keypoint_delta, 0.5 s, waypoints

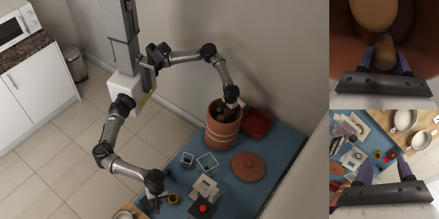R -92 1313 498, 3 99 -13, -97 0 -23, 58. L 335 1445 1125, 0 100 0, -53 0 85, 49. Base. Camera 2432, -4 78 62, 100 5 0

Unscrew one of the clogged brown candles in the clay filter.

R500500500 L498500500464500481538500518 B500500500
